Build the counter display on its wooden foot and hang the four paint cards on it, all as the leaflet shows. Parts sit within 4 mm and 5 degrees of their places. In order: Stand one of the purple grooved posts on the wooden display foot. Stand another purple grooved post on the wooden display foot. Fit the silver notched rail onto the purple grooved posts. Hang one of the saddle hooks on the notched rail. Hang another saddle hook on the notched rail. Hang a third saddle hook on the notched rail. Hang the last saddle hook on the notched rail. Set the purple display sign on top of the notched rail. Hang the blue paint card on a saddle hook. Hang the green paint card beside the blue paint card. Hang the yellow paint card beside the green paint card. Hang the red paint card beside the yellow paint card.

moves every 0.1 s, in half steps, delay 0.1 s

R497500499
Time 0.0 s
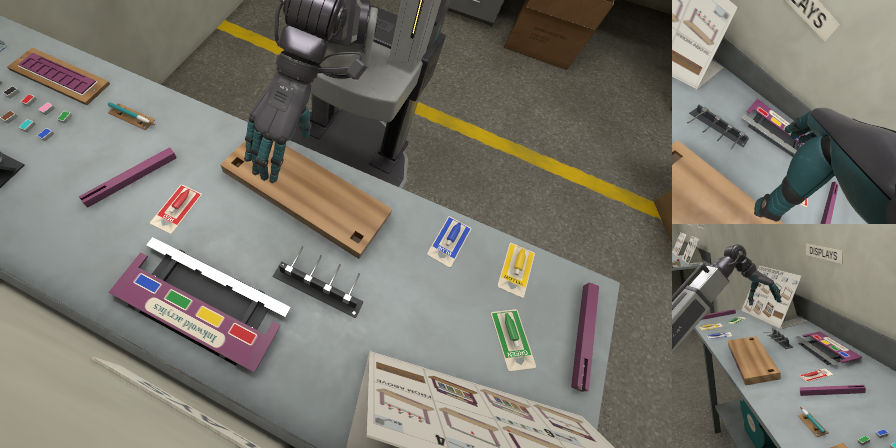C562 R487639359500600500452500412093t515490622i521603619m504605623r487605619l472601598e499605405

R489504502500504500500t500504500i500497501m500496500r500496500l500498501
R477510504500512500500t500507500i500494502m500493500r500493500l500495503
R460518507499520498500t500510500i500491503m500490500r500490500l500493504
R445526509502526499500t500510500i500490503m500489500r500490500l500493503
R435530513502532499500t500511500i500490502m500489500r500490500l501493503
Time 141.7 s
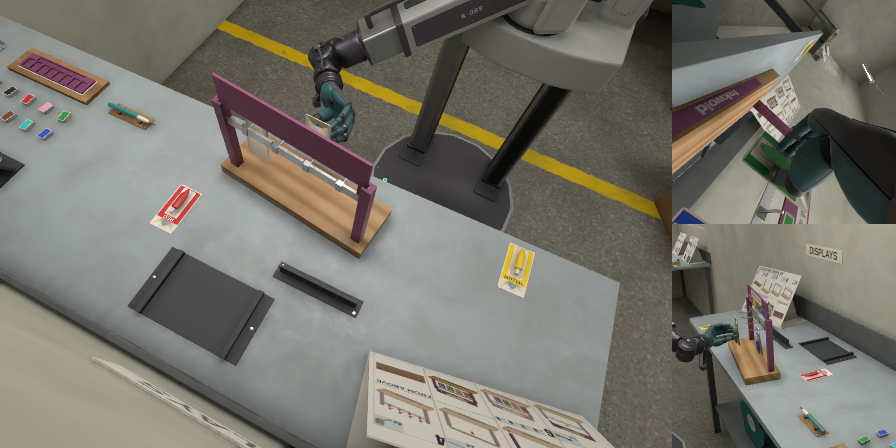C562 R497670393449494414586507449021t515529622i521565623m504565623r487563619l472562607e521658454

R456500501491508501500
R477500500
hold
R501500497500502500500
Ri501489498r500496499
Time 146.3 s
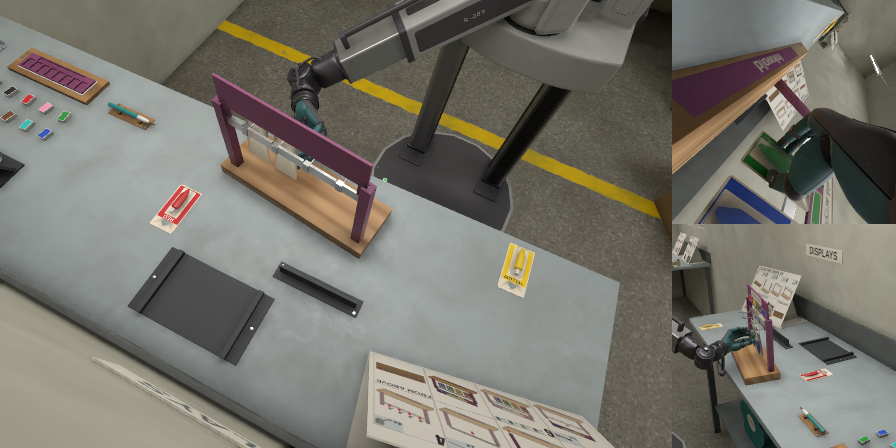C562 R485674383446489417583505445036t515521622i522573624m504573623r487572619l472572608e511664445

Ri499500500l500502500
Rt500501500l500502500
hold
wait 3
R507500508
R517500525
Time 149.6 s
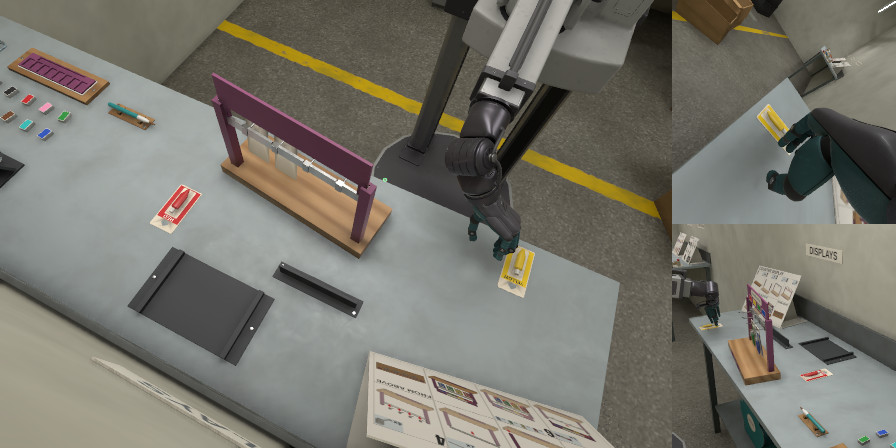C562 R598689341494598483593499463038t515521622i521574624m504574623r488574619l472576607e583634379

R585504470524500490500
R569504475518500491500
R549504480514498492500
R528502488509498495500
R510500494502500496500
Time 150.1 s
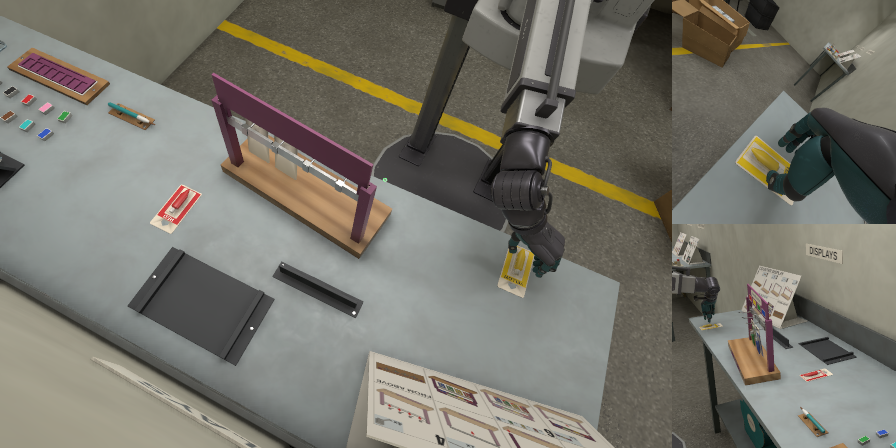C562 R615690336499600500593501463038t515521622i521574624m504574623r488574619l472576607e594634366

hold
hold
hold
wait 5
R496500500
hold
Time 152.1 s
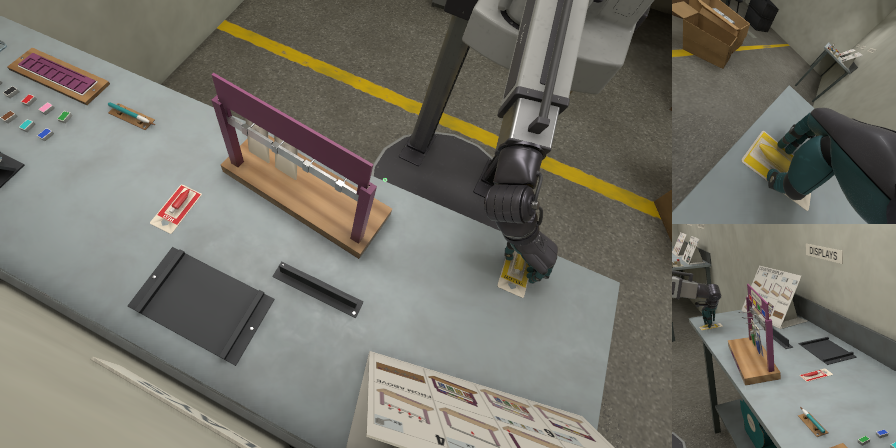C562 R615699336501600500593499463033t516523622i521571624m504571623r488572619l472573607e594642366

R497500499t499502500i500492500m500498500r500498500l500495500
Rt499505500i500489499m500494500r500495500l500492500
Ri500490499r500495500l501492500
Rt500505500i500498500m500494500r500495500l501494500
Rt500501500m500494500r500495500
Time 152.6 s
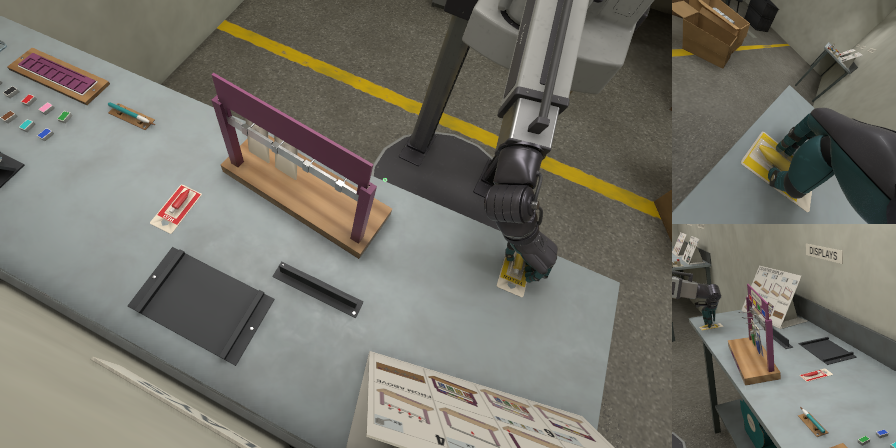C562 R615699336501600500593499463025t515525623i521564623m504566623r488568619l472566608e594642366

Rm500494500r500495500l500496500
Rt501506498i500496499m500499499r500494500l500496500
Rt501514496i500493498m500498498r500494500
Rt502521493i500490498m500497498r500496499
Rt501521493i500489498m500495498
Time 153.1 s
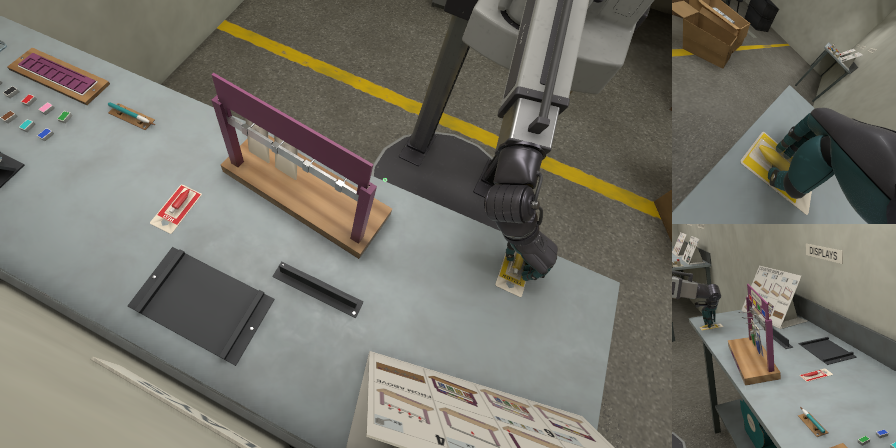C562 R615699336501600500593499463022t515526622i521564623m504563623r487561620l473560608e594642366

R497496499r500496499
R497484499r500497499
R493468500
R478456502493498500500r501496499
R458454504484494500500
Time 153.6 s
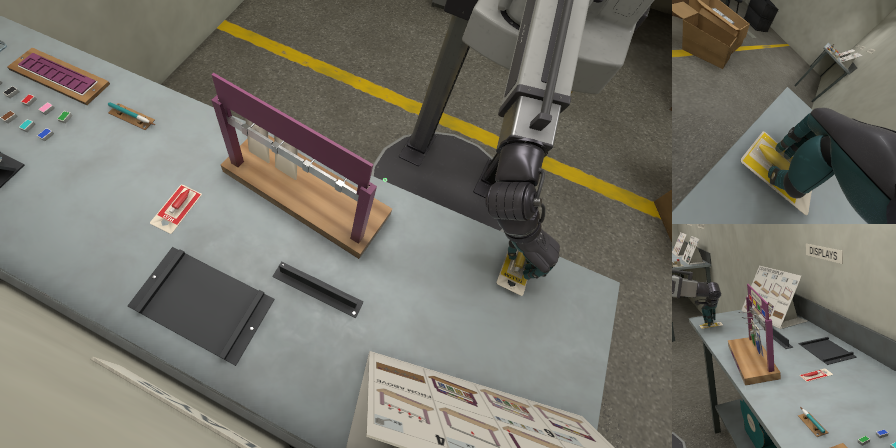C562 R614694336501600499593499463021t516527622i521563623m504563623r487561620l473559608e592637367

R437460507475492501500
R419472513469492500500
R413482517466492502500
R412488520465492504500
R414490523466492506500
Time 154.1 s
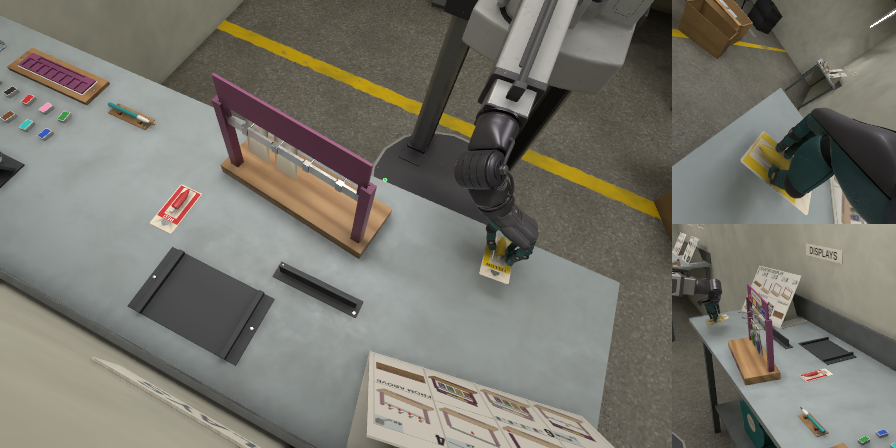C562 R595685339501596472595491471021t516527622i522563623m504563623r488561620l473559608e576633381

R416492527465494507500
R418492530465494507500
R420490534466494509500t499520493
R422488537466494509500
R426488540467496508500
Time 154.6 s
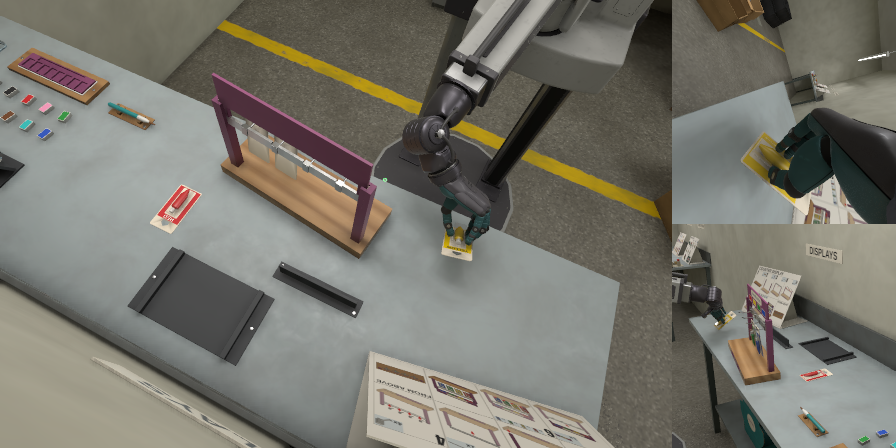C562 R575682345498583445597489480021t515527622i522563623m504563623r488561620l473559608e563635395

R430488542466498506500
R432488543465498507500
R436488545466500509500
R439490546466502509500
R440494548467504511500
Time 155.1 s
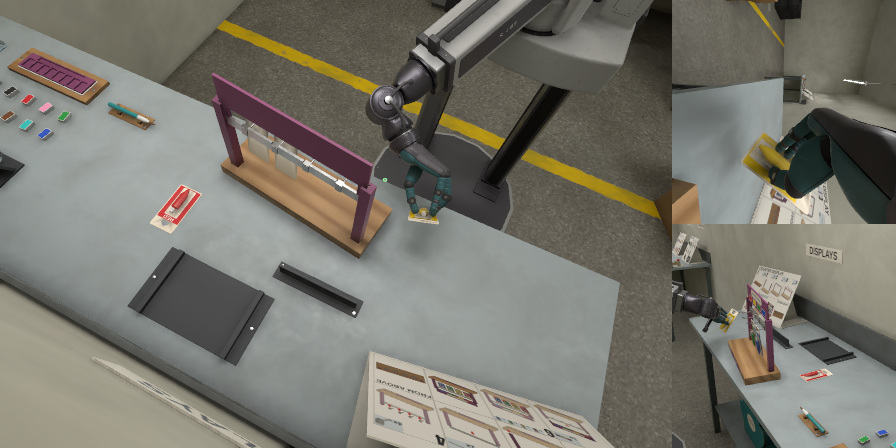C562 R554677358493557418599491486021t515527622i521563623m504563623r488561620l473559608e547641417

R443496548469506511500t500520494m500496499r500495498
R445498549469510511500
R447500548468512512500
R446502546472516515500
R447502543474518515500
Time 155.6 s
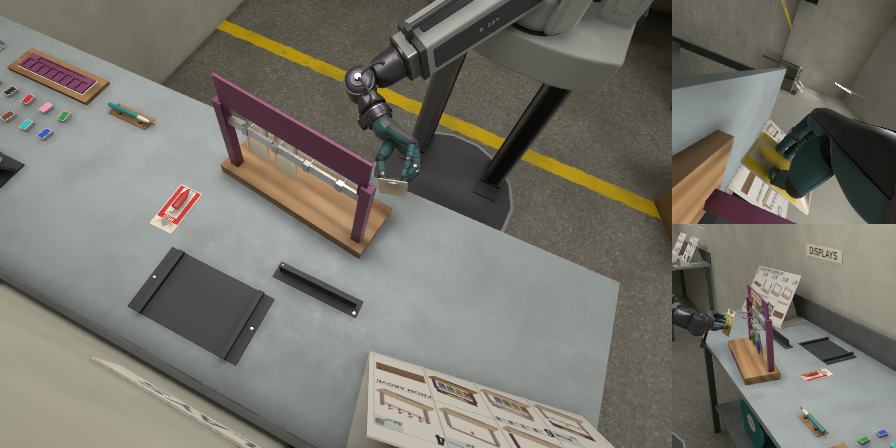C562 R538675372481528406598497480021t515526622i521562623m504562623r487561620l473559608e541649434

R444500538474520515500
R441500533476522514500
R434496526479524515500
R430494519482526513500
R432492510483526510500
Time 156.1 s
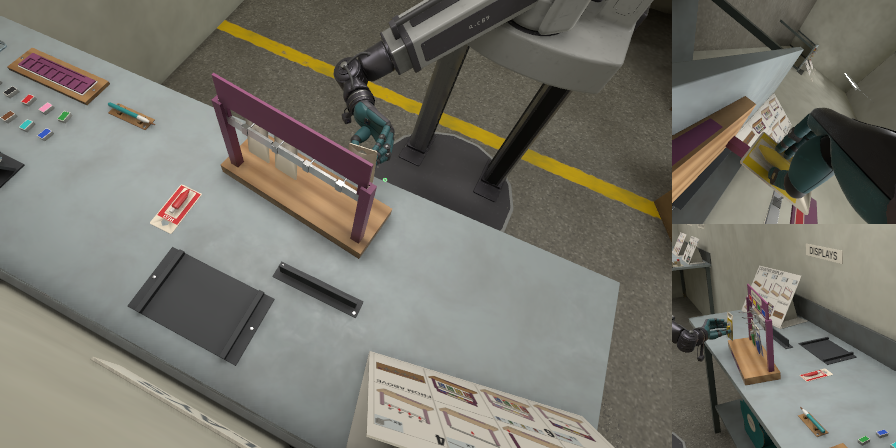C562 R523674381463505407593504463021t515526622i521562623m504562623r487561620l473559608e538655444

R437490503486524508500
R450490498491518505500
R465492495495512503500
R481494495497506502500
R493498497
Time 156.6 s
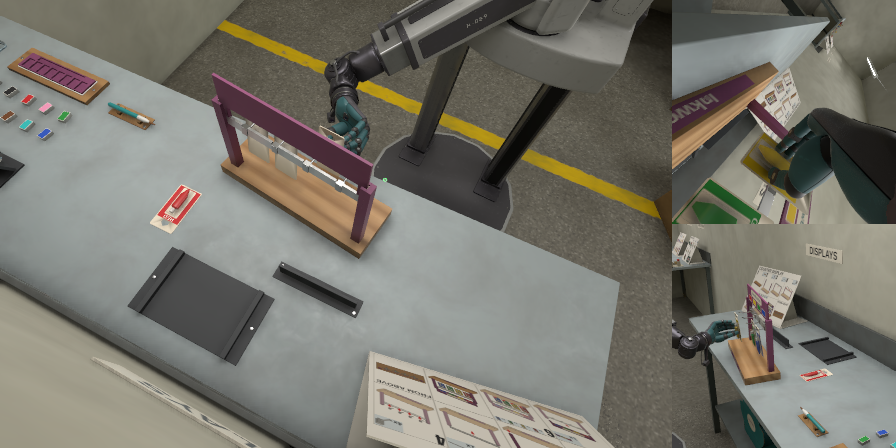C562 R508671383447492416584505446021t515526622i521562623m504562623r487561620l473559608e533658446

R499500498500502500500
hold
hold
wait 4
R501502497
hold
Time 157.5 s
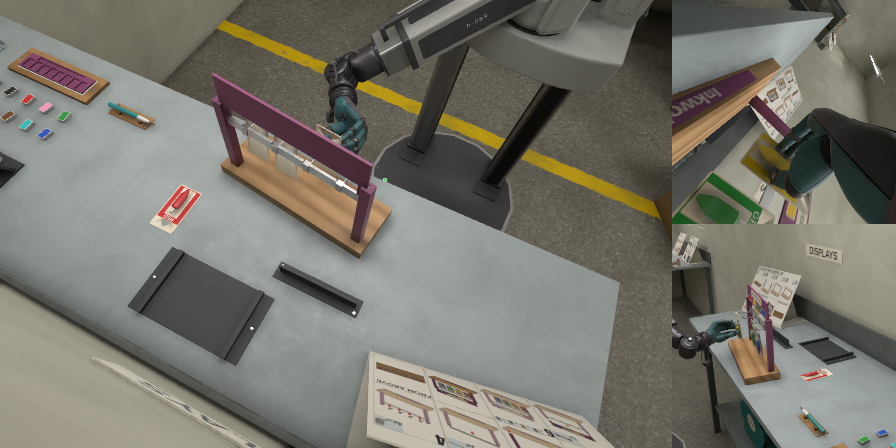C562 R507670383445491417583505445021t515526622i521562623m504562623r487561620l473559608e533658446

hold
R500500496
hold
hold
R497502490501500502500
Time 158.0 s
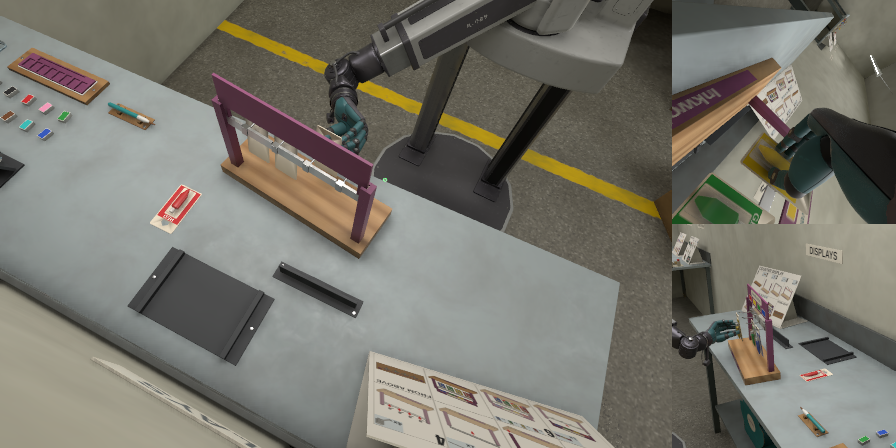C562 R507670383445491417583505445021t515526622i521562623m504562623r487561620l473559608e533658445

R494504482
R492504479501500502500
R490502480501502502500
R490504483
R490506483
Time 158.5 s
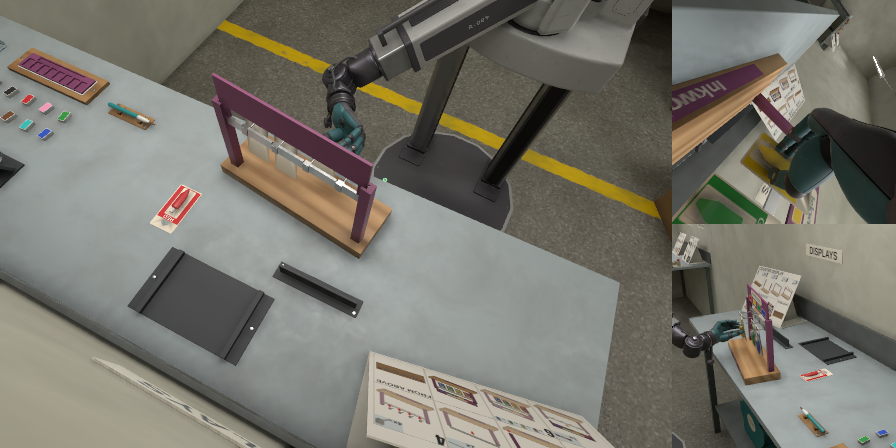C562 R505671379445490417583507444021t515526622i521562623m504562623r487561620l473559608e532659442

R490506483
R490506483
R489506481
R489506481
R490508483
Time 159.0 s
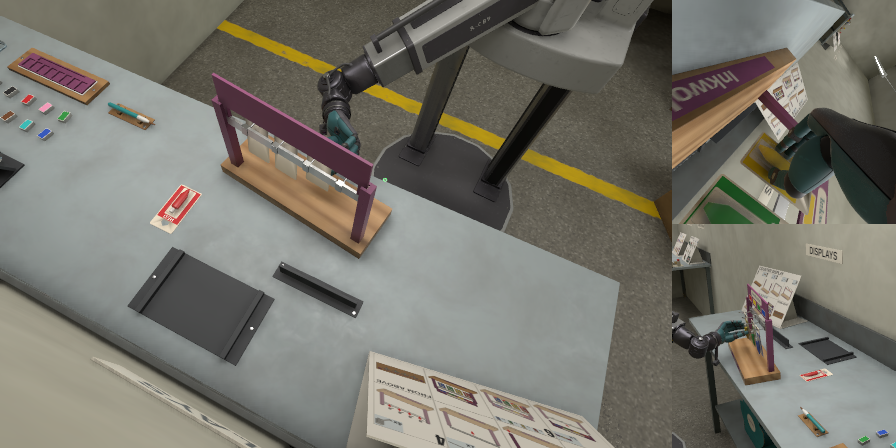C562 R502673374445490417583507444021t515526622i521562623m504562623r487561620l473559608e528661438

R492508486
R495506491
hold
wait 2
Rt499520494i499490498r501495498
hold
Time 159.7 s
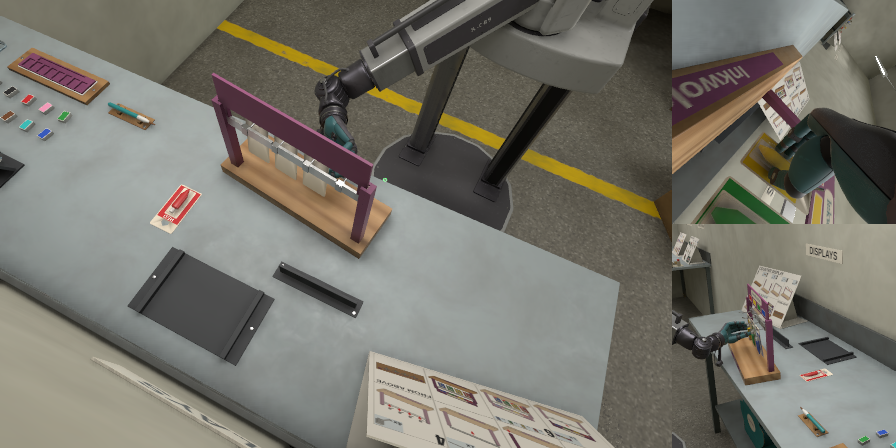C562 R501674372445490417583507444021t515526622i521562623m504562623r487561620l473559608e527662436

hold
Rt499510497i500495499m500499499r500498499
Rt501500500i501500500m500501500r499500500
Ri500501500r500501500l500501500
Rt501500500i500501500m500501500
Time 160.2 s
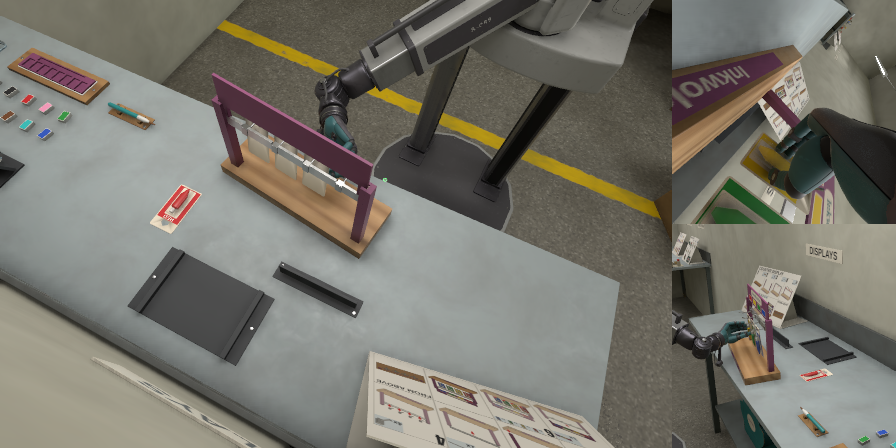C562 R501674372445490417583507444023t515525623i521562623m504563623r487561619l473559608e527662436

Rt500500499i500501500m500501500r500501500l500502500
Rt499499499i500501500m500502500r500502500l500502500
Rt499496499i500506500m500505500r500505500l500506500
Rt500494500i500511500m500509500r500509500l500510500
Rt500496500i500509500m500509500r500510500l500510500
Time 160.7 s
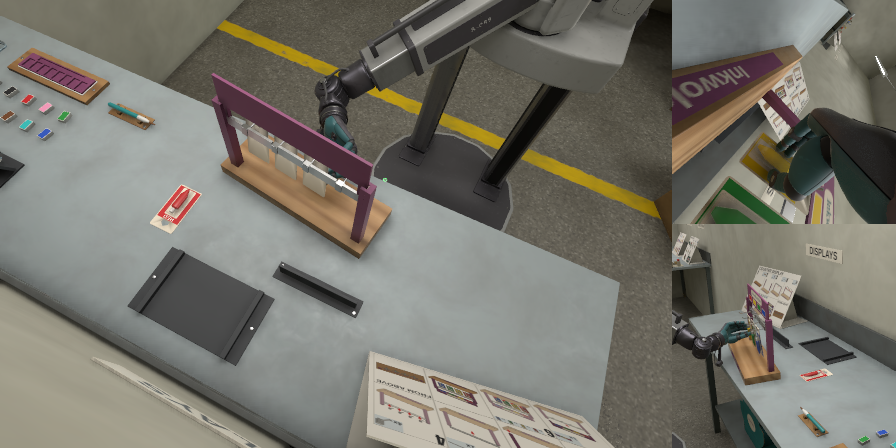C562 R501674372445490417583507444028t515523622i521566623m504566623r487564619l473563608e527662436

Rt501500500l501507500
Rt500502500i500501500m500502500r500504500
Rl500503500
R504500507l499503500
R513500522
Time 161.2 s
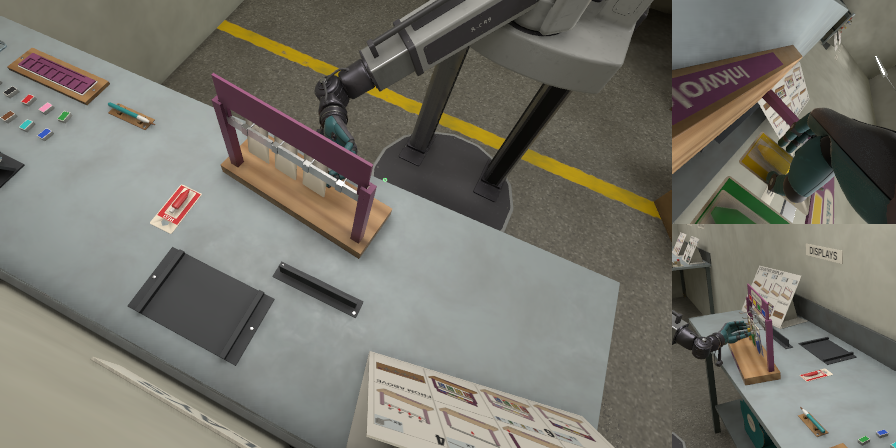C562 R501674372445490417583507444039t515521622i521574623m504574623r487574619l473574608e527662436

R524500537
R531500549
R536500556
R535500554
R529500545
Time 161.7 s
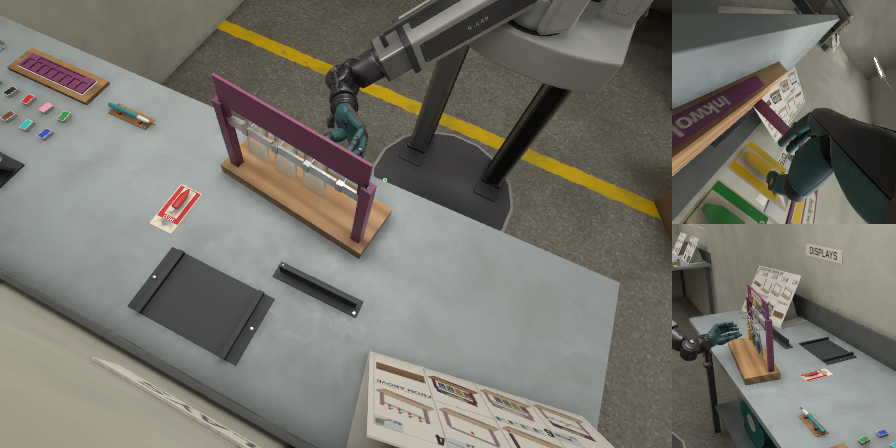C562 R509674385445490417583507444038t515521622i521574623m504574623r487575619l472576607e536661448

R522502533
R513502518
R504500507
hold
hold
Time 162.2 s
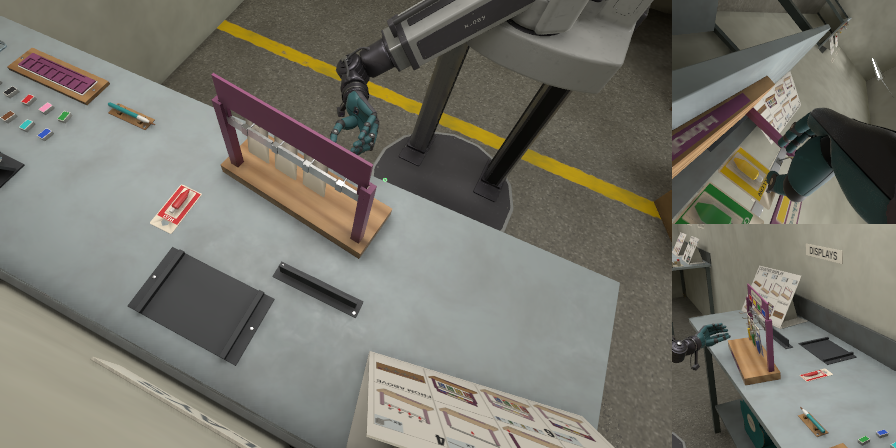C562 R514674391445490417583507444038t515521622i521574623m504574623r487575619l472576607e540660452

hold
B500497500
B500490500
B501483500
B502476500
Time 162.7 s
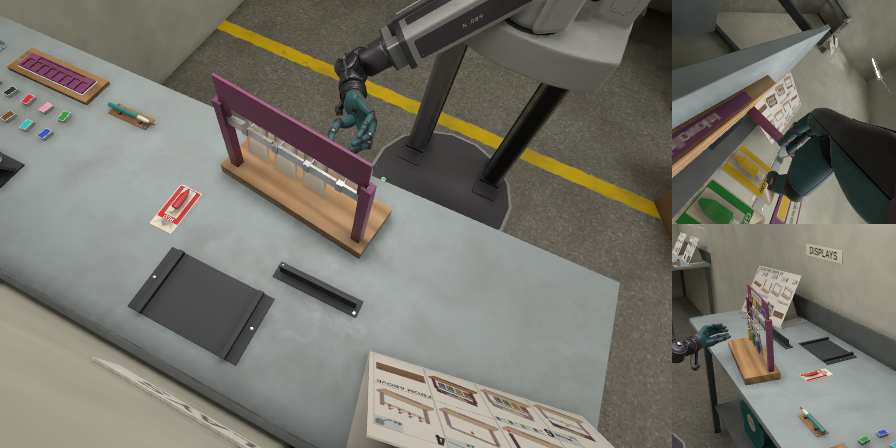C562 R512674393445490417583507444038t515521622i521574623m504574623r487575619l472576607e538660453

B503469500
B503462500
B503457500
B503451500
B504446501
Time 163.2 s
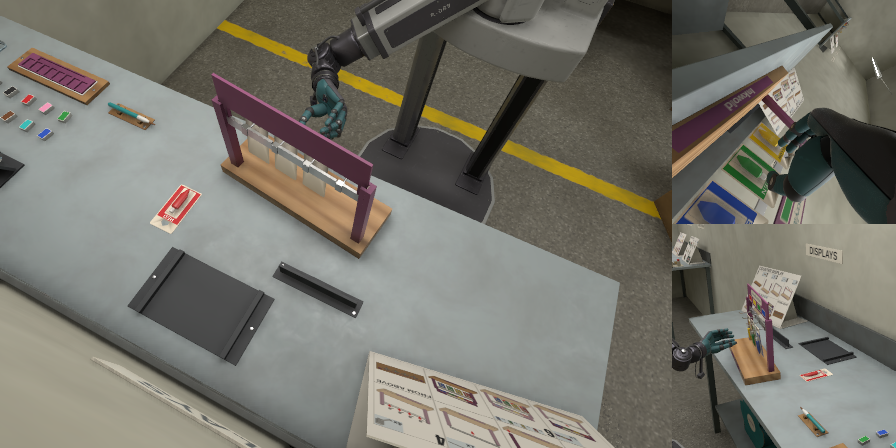C562 R493674401445491417583507444038t515521622i521574623m504574623r487575619l472576607e522660461

B505441501
B505437500
B505434500
B505432500
B505430500
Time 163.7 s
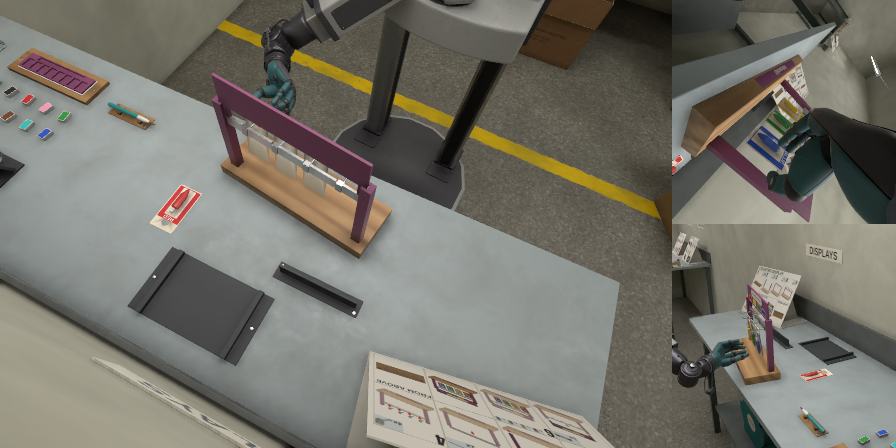C562 R459674416445491417583507444038t515521622i521574623m504574623r487575619l472576607e485660477

B505428500
B505428500
B505429501
B506430501
B505432500
